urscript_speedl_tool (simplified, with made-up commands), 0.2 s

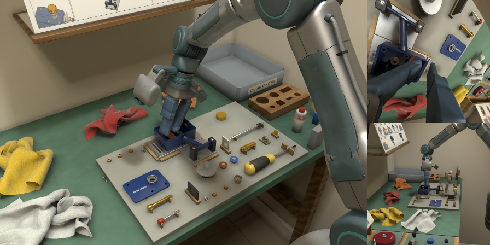R -47 591 745, -26 93 -26, -65 -37 -67, 17. Base. Camera 695, 0 60 80, 100 0 0

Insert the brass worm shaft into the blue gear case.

speedl(in_tool([0.118, 0.131, 0.064, -0.03, 0.53, -1.16]), a=5)
rq_move(206)
set_base([0.000, 0.000, 0.00])
